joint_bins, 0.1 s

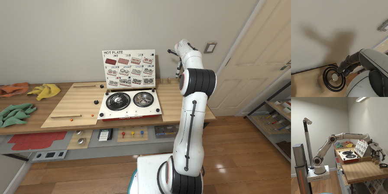R joints 14 34 63 -46 65 32, 780 -254 139, 0 -1 -100, 59 -80 1, 112, tips 22 0 176, 33 133 178, 9 134 178, -14 57 94, -30 55 84. Torso joints 432. Base. Head -5 45. Camera 23 149 621, 70 -6 -71, -9 -100 0

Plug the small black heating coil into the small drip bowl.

132 138 114 133 128 120 210 128 128 128 128 128 128 128 128 128 128 128 128 128 128 128 128 128 128 128 128 128
